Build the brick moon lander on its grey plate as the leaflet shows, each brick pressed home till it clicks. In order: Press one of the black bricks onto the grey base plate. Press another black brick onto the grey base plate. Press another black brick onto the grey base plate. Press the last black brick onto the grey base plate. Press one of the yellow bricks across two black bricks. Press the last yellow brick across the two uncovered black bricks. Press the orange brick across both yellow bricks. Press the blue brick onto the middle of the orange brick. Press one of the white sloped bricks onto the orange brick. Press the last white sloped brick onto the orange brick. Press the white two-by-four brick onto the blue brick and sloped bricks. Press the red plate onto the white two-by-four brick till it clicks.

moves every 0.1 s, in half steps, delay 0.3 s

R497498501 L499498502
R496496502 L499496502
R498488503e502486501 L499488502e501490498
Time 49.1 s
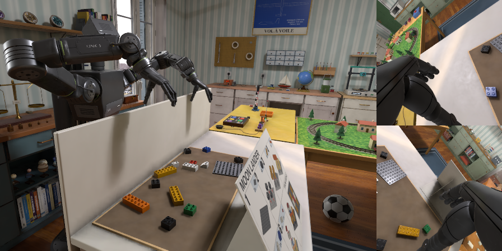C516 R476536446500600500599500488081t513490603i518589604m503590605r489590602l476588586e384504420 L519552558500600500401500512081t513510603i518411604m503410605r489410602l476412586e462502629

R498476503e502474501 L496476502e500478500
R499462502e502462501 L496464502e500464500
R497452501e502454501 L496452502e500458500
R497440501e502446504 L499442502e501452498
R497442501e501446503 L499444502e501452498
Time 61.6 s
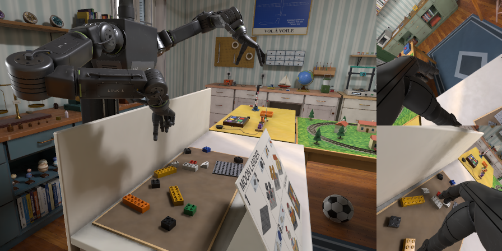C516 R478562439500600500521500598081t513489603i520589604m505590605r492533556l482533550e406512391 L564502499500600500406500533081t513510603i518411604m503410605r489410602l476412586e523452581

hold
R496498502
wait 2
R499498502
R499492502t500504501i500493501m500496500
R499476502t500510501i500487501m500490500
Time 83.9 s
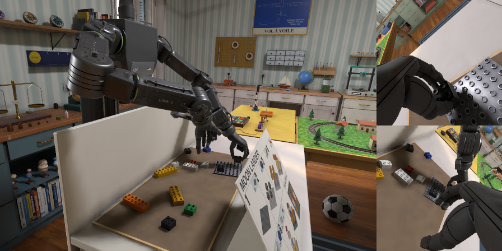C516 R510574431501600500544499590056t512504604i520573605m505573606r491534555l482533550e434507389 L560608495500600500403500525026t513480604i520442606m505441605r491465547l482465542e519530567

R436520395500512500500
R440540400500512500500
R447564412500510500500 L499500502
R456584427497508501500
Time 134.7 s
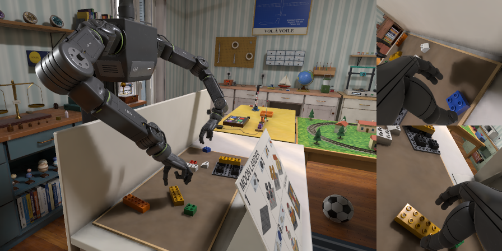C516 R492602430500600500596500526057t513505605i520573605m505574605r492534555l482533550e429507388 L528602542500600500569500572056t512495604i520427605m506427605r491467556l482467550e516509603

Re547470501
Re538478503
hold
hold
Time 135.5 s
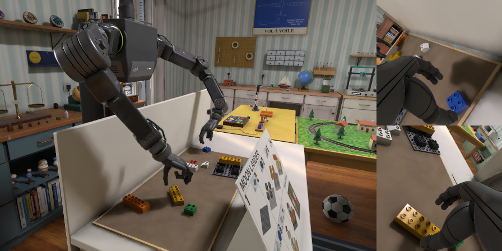C516 R493602430500600500596500526057t513505605i520573605m505574605r492534555l482533550e439500388 L528602542500600500569500572056t512495604i520427605m506427605r491467556l482467550e516509603

R499540502i500495500m500495500e492544509
R499542502t500503500i500495500m500495500e489544510
R497538501t500503500i500495500m500495500
R497532501t500503500i500495500m500495500
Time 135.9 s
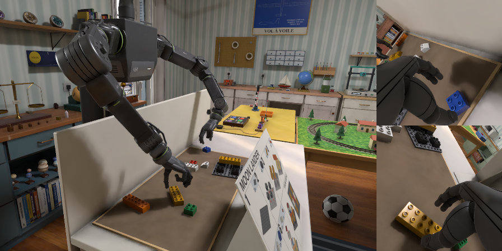C516 R493608430499600500596501526049t513507605i520568605m505568605r492534555l482533550e438505389 L528602542500600500569500572056t512495604i520427605m506427605r491467556l482467550e516509603

R497520501t500504500i500495500m500495500
Rt500504500i500495500m500495500
R499502502t500504500i500495500m500495500
Rt500505500i500495500m500495500
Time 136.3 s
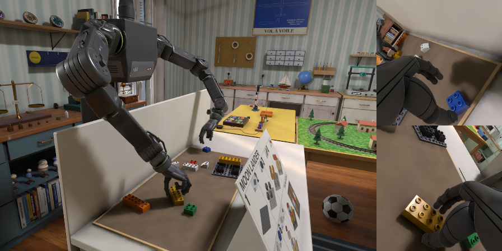C516 R493613430500600500596500526040t513511605i520562605m505562605r492534555l482533550e438511391 L528602542500600500569500572056t512495604i520427605m506427605r491467556l482467550e516509603

Rt500505500i500494500m500495500
R498502499t500505500i500494500m500495500
Rt500507499i499497499m500497499
Rt501518496i499493498m500493497r500500498l500501498
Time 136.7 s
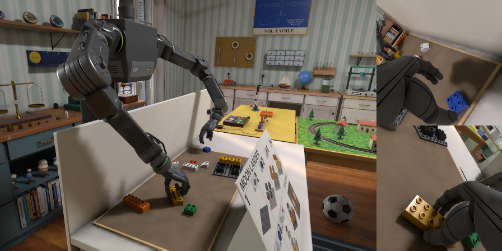C516 R493613430500600500596500526029t513515605i520556606m505556606r492534555l482533550e438511391 L528602542500600500569500572056t512495604i520427605m506427605r491467556l482467550e516509603

Rt502528491i498488495m499489494l501500498
Rt503530490i498486495m499487494r500500497l501500498
Rt503530490i498485495m499485494l501500498
R500496500r500500498l500500498
R499482502r500500498l500500498
R499464502r500500498l500500498
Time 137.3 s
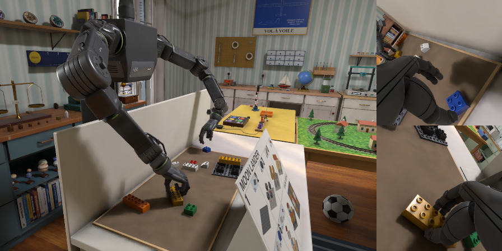C516 R493614430500600500596500526026t513517605i520556605m504556605r492534552l483533547e438511391 L528602542500600500569500572056t512495604i520427605m506427605r491467556l482467550e516509603

R499434502e485456483
R502406504500498500500r500500498l500501498e474442478
R511388512500492500500e472438480
R523384524500486500500e481444485
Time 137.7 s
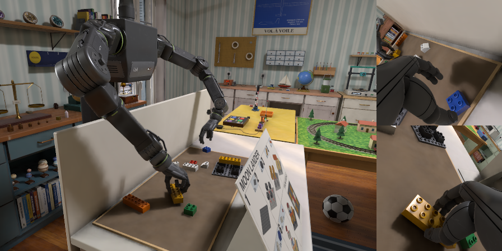C516 R493608430500600500596500526026t513517605i520556605m504555605r492534550l482533545e436507389 L528602542500600500569500572056t512495604i520427605m506427605r491467556l482467550e516509603

R539390539500478500500t502530490r500501499l500501499e507450493
R555402552500470500500e538456500
R568422565500462500500e566466509
R575442572500458500500e590470519
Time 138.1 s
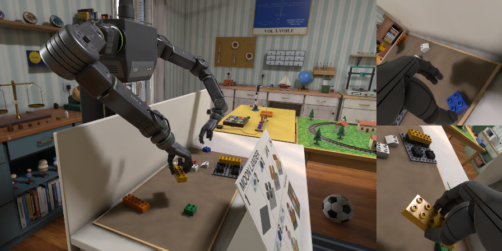C516 R497588434500600499594500533026t513517605i520556605m504555605r492534549l482534544e433497386 L528602542500600500569500572056t512495604i520427605m506427605r491467556l482467550e516509603

R579462577502456501500r499501499e612472533
R580478575502456501500e620474546
R579490577500456500500e616478553
R582494576501456498500e609496563
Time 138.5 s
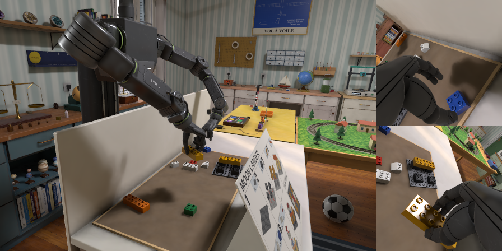C516 R512576448499600500581501559026t513517605i520556605m504555605r492535548l482535543e447491389 L528602542500600500569500572056t512495604i520427605m506427605r491467556l482467550e516509603

R582500576501456498500e591526563
R582504576501456498500e576548563
R576522577501456498500
R574538573501456498500
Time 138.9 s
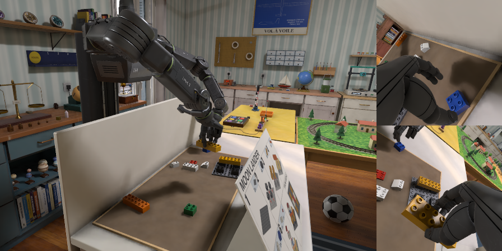C516 R526575459499600499564501577026t513517605i520556605m504555605r491535547l482535543e467489399 L528602543500600500569500572056t512495604i520427605m506427605r491467556l482467550e516509603

R567564566500462500500
R556586557502468501500
R538602541501476498500
R523604527501484498500
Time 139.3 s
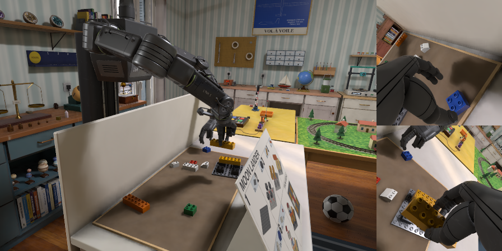C516 R540581473499600499541501591026t513517605i520556605m504555605r491535547l482535543e479503413 L528602543500600500569500572056t512495604i520427605m506427605r491467556l482467550e516509603

R509588513
R500566504498496499500
R496538500
hold
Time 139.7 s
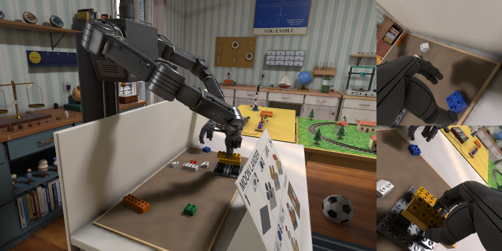C516 R547599479499600500530500595026t512517605i520556605m504555605r491535547l482535543e483520430 L528602543500600500569500572056t512495604i520427605m506427605r491467556l482467550e516509603

hold
hold
hold
hold
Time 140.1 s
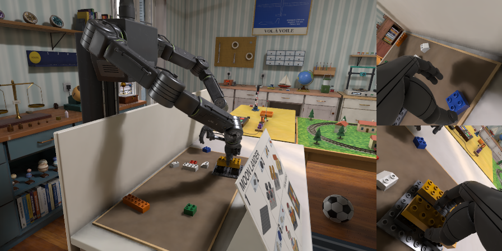C516 R547604480500600499529501596026t512517605i520556605m504555605r491535547l482535543e483523434 L528602543500600500569500572056t512495604i520427605m506427605r491467556l482467550e516509603

hold
R498498496
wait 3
R496504500e504500505
R494510498e502502508
R495512497
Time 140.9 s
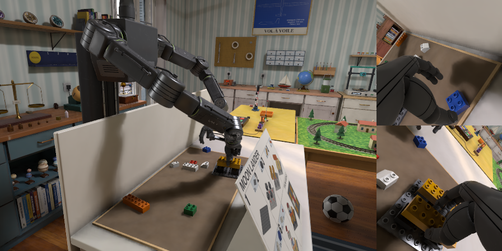C516 R547604479500600499529501596026t512517605i520556605m504555605r491535547l482535543e482523434 L528602543500600500569500572056t512495604i520427605m506427605r491467556l482467550e516509603

R496510500
R496506500
R494502501
R497500501
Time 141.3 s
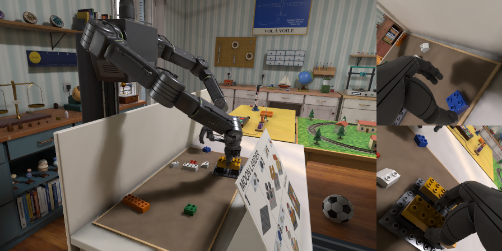C516 R547606479499600499529501596026t512517605i520556605m504555605r491535547l482535543e483524435 L528602543500600500569500572056t512495604i520427605m506427605r491467556l482467550e516509603

R499500502
R500500500
R501500498
R499500494
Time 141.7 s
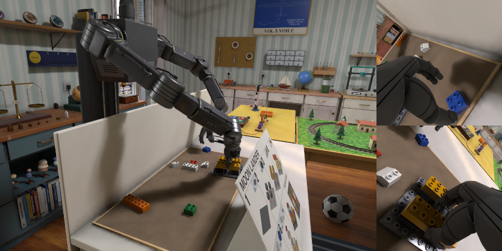C516 R546606479500600499529501596026t512517605i520555605m504555605r491535547l482535543e483524435 L528602543500600500569500572056t512495604i520427605m506427605r491467556l482467550e516509603

R496500495
R495502497
hold
R496502500
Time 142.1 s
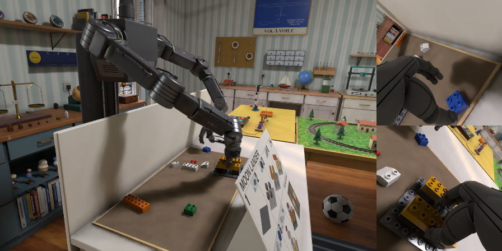C516 R547606479500600499529501596026t512517605i520555605m504556605r491535547l482535543e483524436 L528602543500600500569500572056t512495604i520427605m506427605r491467556l482467550e516509603

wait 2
R496504500t503535486i497482493m500483492r500501499
R496506500t504536486i497481493
R496508500t504536485
R496510500
R496514500
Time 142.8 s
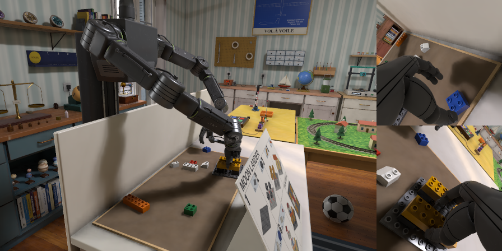C516 R547607479500600499529501596026t512517605i519555605m504555605r491536547l482535543e483524436 L528602543500600500569500572056t512495604i520427605m506427605r491467556l482467550e516509603

R496518500
R497520498
R497522498
hold
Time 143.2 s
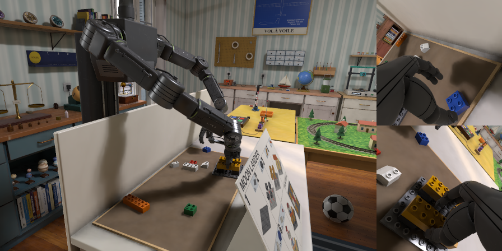C516 R547607479500600499529501596026t512517604i519555605m504555605r491536547l482535543e483525437 L528602543500600500569500572056t512495604i520427605m506427605r491467556l482467550e516509603

hold
hold
R495512497t503529491i499487496m500488495
R494504498t501510498i500495499m500496499
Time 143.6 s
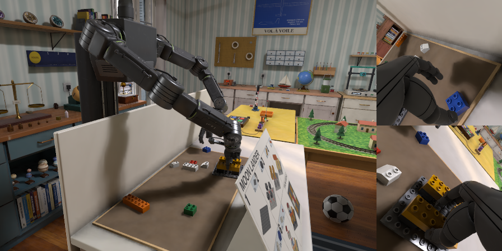C516 R547608479500600499529501596025t512516604i519554605m504554604r491536547l482535543e483526439 L528602543500600500569500572056t512495604i520427605m506427605r491467556l482467550e516509603

R495500497t500499500i500501500m500501500
R495498497t500499500m500501500
R495496497t500499500i499502500m500501500
R496490500t500498500i499502500m500502500
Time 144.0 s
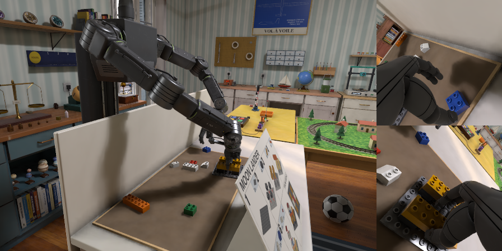C516 R547608479500600499529501596028t512515604i519555605m504555604r491536547l482535543e483525437 L528603543500600500569500572056t512495604i520427605m506427605r491467556l482467550e516509603

R496478500t500496500i500506500m500506500r500499501l500500501
R496464500t500493500i501511500m500512500l501498502
R496456500t501491500i501514500m500515501r500499505l500498504
R496456500t501494500r500499504l500499503e507470474
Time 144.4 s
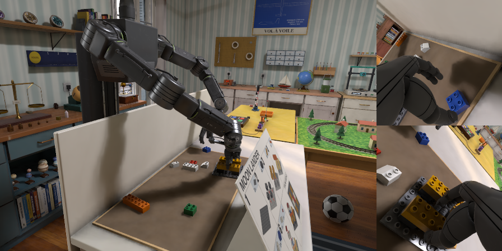C516 R547606479500600499529501596034t512512604i519559605m505559604r491536547l482535543e482524435 L528602543500600500569500572056t512495604i520427605m506427605r491467556l482467550e516509603

R497470501i500506500m501505500
Rr500500502l500500501
Ri500501500l500500501
Rt500501500r500500502
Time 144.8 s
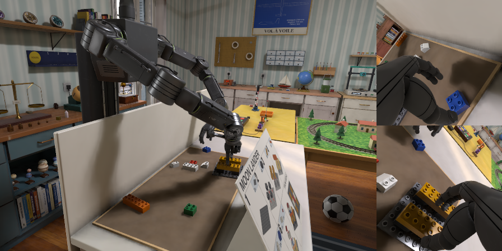C516 R547599479500600499529501596056t513505604i520573605m505573605r492534551l482533547e483519430 L528602543500600500569500572056t512495604i520427605m506427605r491467556l482467550e516509603

Rl501500501
Rr500500502l501500501
Rl500500501
Rl500500501e504496505
Rr500500501l500500501e513482506
Re519470507
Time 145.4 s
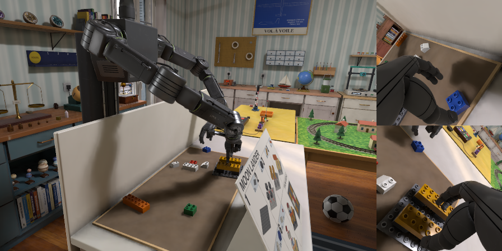C516 R547599479500600499529501596056t513505604i520574605m506573605r492534554l482533549e483519430 L528602543500600500569500572056t512495604i520427605m506427605r491467556l482467550e516509603

Re521466511
Re520468513
Re517474514
hold
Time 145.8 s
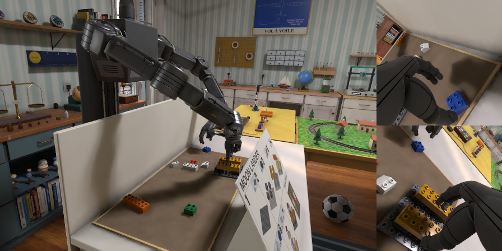C516 R547599479500600499529501596056t513505604i520574605m506573605r492534555l482533549e486515431 L528602543500600500569500572056t512495604i520427605m506427605r491467556l482467550e516509603

hold
hold
hold
R485492490502502501500
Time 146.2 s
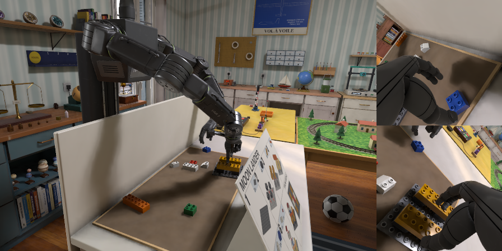C516 R547599479500600499529501596056t513505604i520574605m506573605r492534555l482533549e488511432 L528602543500600500569500572056t512495604i520427605m506427605r491467556l482467550e516509603

R471486479503504502500e483492460
R448482459504506505500e466490431
R427484444506508506500
R411488431506510509500
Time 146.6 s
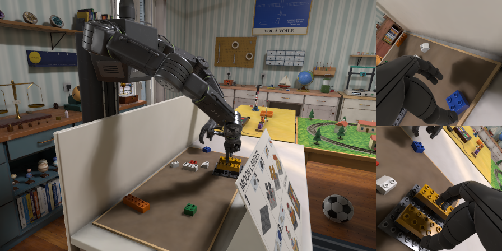C516 R545598478499600500530500595056t513505604i520574605m506573605r492534555l482533549e487510429 L528602543500600500569500572056t512495604i520427605m506427605r491467556l482467550e516509603

R403492426508510510500
R399496424507510512500
R398500423507510512500e427484425
R398500423506512513500
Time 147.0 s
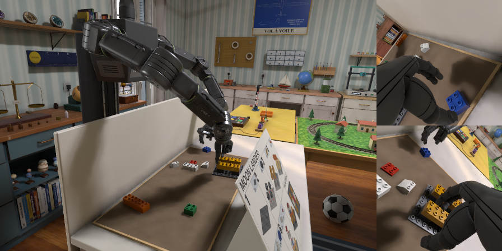C516 R530596467495600504536498593056t513505604i520574605m506573605r492534555l482533549e477506412 L528602543500600500569500572056t512495604i520427605m506427605r491467556l482467550e516509603

R398500423506512513500
R398500423507512514500e400504441
R398500423507510512500e394506447
R398502423507510512500e396500455
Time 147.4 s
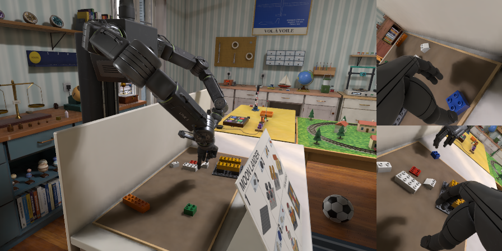C516 R510596451488599509543498590056t513505604i520574605m506573605r492534555l482533549e463503399 L528602543500600500569500572056t512495604i520427605m506427605r491467556l482467550e516509603

R398502423506510513500e407492464
R399500424506510513500e410486471
R400500426504510512500
R401500425504512512500
